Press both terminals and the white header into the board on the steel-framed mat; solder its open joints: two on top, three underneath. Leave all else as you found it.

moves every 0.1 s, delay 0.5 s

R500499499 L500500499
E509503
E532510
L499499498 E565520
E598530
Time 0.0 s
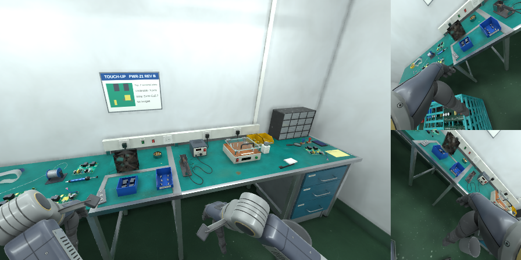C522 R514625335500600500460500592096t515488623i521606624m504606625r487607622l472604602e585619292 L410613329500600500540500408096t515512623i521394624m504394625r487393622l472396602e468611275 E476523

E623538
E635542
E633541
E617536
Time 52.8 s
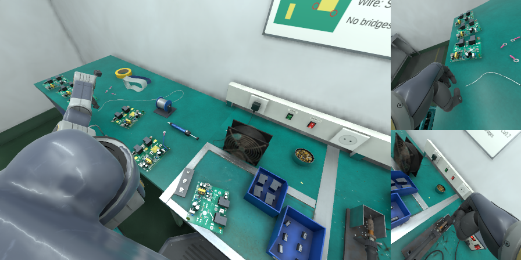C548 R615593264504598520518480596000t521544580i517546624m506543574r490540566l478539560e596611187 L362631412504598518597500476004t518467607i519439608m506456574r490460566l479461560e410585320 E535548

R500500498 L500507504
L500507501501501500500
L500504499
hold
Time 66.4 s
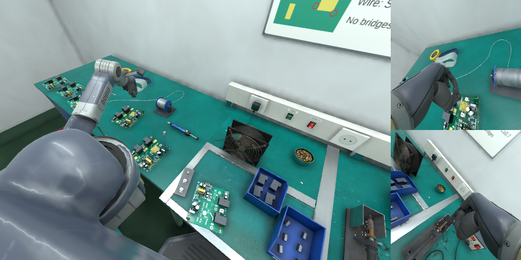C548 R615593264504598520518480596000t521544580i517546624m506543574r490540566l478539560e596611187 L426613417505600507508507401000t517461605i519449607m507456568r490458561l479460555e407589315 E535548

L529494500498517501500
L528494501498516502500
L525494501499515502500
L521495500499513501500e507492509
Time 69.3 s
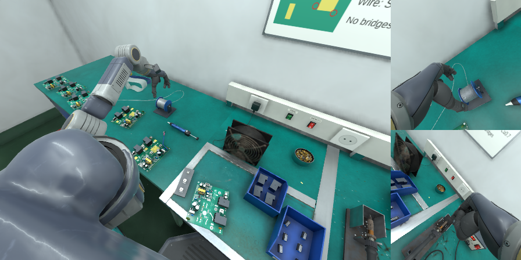C548 R615593264504598520518480596000t521544580i517546624m506543574r490540566l478539560e596611187 L456608417500600500448500415093t515509624i522397625m504405625r490459564l478460558e416582328 E535548

hold
hold
hold
hold
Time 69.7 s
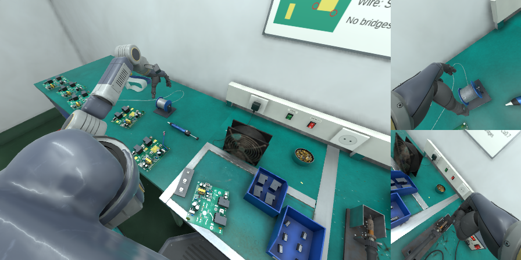C548 R615593264504598520518480596000t521544580i517546624m506543574r490540566l478539560e596611187 L456608417500600500448500415096t515512623i524394624m506394625r490460566l479461560e416582328 E535548

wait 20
L500507499497500499500t500487501i500512501m500508500
L500515499494500498500t500484501i500516501m500512500
L501521499492501497500t500491501i500513501m500512500
L501522499491501497500t500494500i500505500m500505500
L500522499493500497500i500502500m500505500
L500521498495500498500t500494500m500502500
L500520498t501486500i500506500m500507500r500500498l500500498
L500518499t500501500i501500500m500502500r500500501l501500500
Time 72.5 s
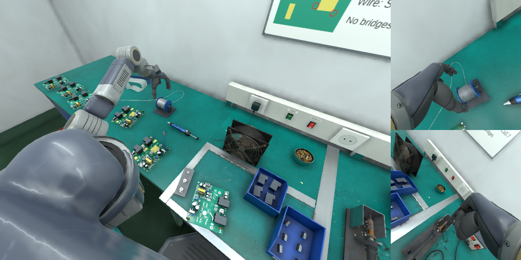C548 R615593264504598520518480596000t521544580i517546624m506543574r490540566l478539560e596611187 L456612417502600494447496415078t515499624i524408625m506403625r490460566l479461560e418583329 E535548

L500515499500500500500t500504500i500499500r500500501l500500501
L500511499i500497500l500500501e500502499
L500505499
hold
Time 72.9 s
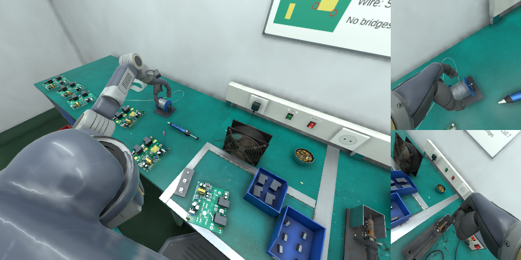C548 R615593264504598520518480596000t521544580i517546624m506543574r490540566l478539560e595611187 L457622416506598484447489416069t515494624i524411625m506409625r490460566l479461560e421585330 E535548

hold
Lt500494500i500505500m500505500
hold
Lt500494500i500505500m500505500
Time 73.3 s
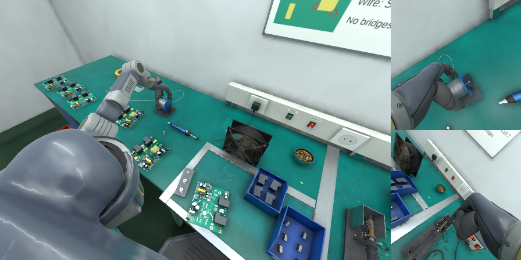C548 R615593264504598520518480596000t521544580i517546624m506543574r490540566l478539560e595611187 L457627417506599484446490416069t515495624i524411625m506411625r490460565l479461560e422587330 E535548

Lt500495500i500505500m500505500
Lt500496500i500505500m500505500
Lt500496500i500505500m500505500
Lt500496500i500505500m500505500
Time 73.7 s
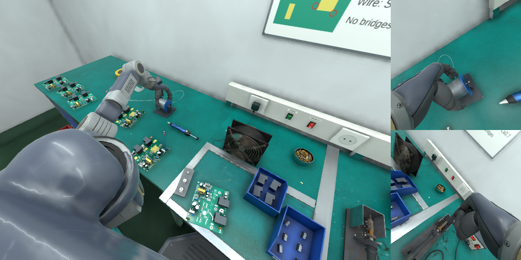C548 R615593264504598520518479596000t521544580i517546624m506543574r490540566l478539560e595611187 L457627417506599484446490416064t515492624i524414625m506413625r490460565l478461560e422587330 E535548

Lt500496500i500505500m500505500
Lt500501500i500505500m500505500
Li500505500m500505500
Lt500493499i500503499m500503499r500500501
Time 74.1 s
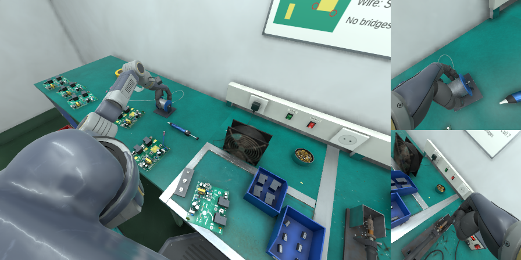C548 R615593264504598520518480596000t521544580i517546624m506543574r490540566l478539560e595611187 L457627417506599484446490416052t515486624i524420625m506419625r490460565l478461560e422587330 E535548

Lt502476496i499511498m500510497r500500499l500500498
Lt503462489i498518495m499517494r500500497l501500497
Lt504458486i498521495m499519493r500500497
Lt504457485i498522494m499521492r500500497l501499497
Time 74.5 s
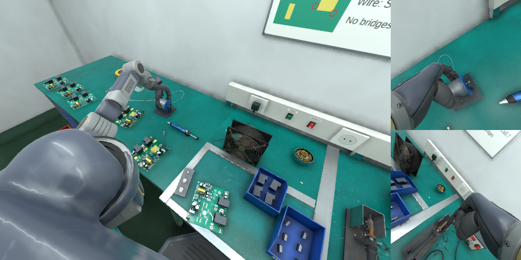C548 R615593264504598520518480596000t521544580i517546624m506543574r490540566l478539560e595611187 L457627417506599484446490416046t515486624i524425626m506425625r490460565l478461560e422587330 E535548

Lr500500497
Ll501499498
Lr500499497l500500498
hold
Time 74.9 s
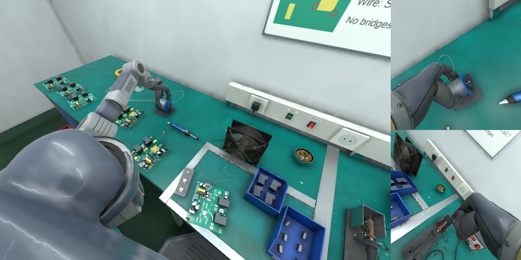C548 R615593264504598520518480596000t521544580i517546624m506543574r490540566l478539560e595611187 L457628417506599484446490416042t515483624i524426625m506426625r490459563l479461557e422587330 E535548

Li497523494r500499497l500500498
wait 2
Lr500499498l500499499
hold
L499500498
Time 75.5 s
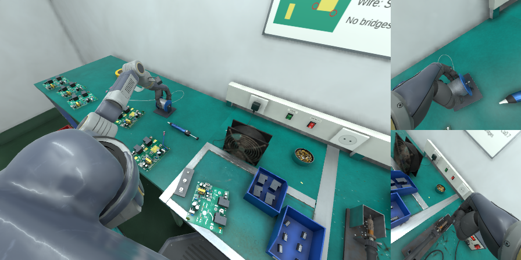C548 R615593264504598520518480596000t521544580i517546624m506543574r490540566l478539560e595611187 L457628417506599484446490416041t515483624i524426625m506426625r490458558l479460553e422587330 E535548

L499496498
L499491499
L499486499
L500484499
hold
L501490499
L500492499
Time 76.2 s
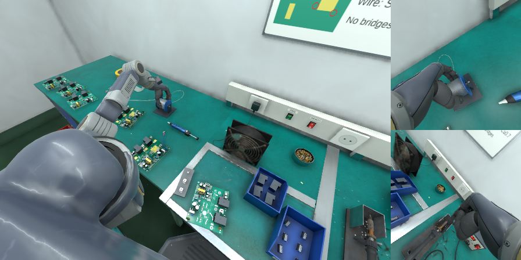C548 R615593264504598520518480596000t521544580i517546624m506543574r490540566l478539560e596611187 L457627416506598483446489416041t515483624i523426625m505426625r490457556l478459552e422586330 E535548

hold
hold
L505488499
L510481500
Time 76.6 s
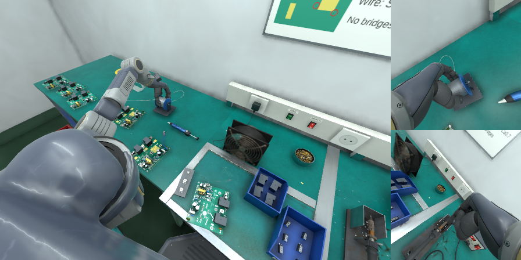C548 R615593264504598520518480596000t521544580i517546624m506543574r490540566l478539560e596611187 L457624416506598483447489416041t514483624i523426625m505426625r490457556l478459552e421585330 E535548

L515475501
L516473501
L518473501501500500500
L520476501
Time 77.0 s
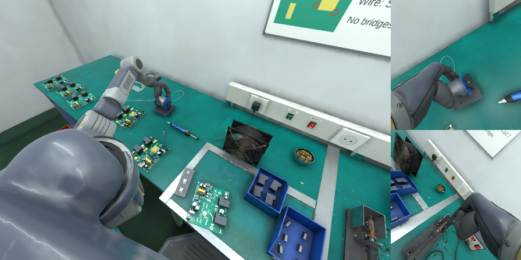C548 R615593264504598520518480596000t521544580i517546624m506543574r490540566l478539560e596611187 L457623416506598483447489416041t514483624i523426625m505426625r490457556l478459552e421584330 E535548

L522478502
L524480503e511487509
L525482503e512487509
L525483502e513489508
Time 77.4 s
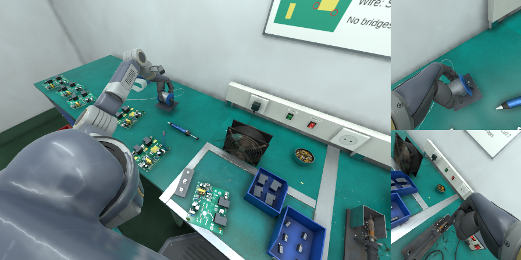C548 R615593264504598520518480596000t521544580i517546624m506543574r490540566l478539560e595611187 L463614417506598484446489416041t514483624i523426625m505426625r490457556l478459552e424580333 E535548

L525483502e514489508
L523485502
L519487502
L514489501
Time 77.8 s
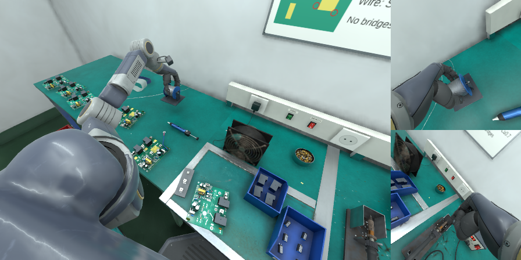C548 R615593264504598520518480596000t521544580i517546624m506543574r490540566l478539560e596611187 L473607419506599484446490416041t514483624i523426625m505426625r490457556l478459552e428575337 E535548

L507492500
hold
L499496498
hold
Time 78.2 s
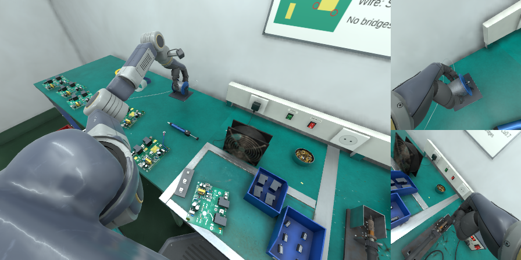C548 R615593264504598520518480596000t521544580i517546624m506543574r490540566l478539560e595611187 L482602420506598484446490416041t514483624i523426625m505426625r490457556l478459552e433572340 E535548

hold
hold
hold
L501495498
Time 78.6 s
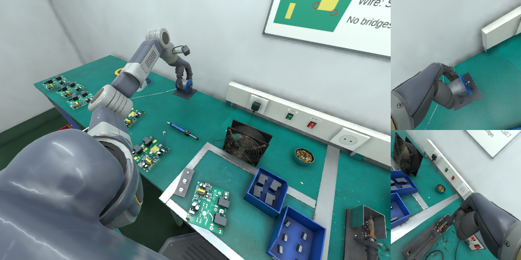C548 R615593264504598520518480596000t521544580i517546624m506543574r490540566l478539560e595611186 L486600421506598484446490416041t514483624i523426625m505426625r490457556l478459552e435571341 E535548

hold
hold
hold
R494499499500497500500 L503487494500499503500
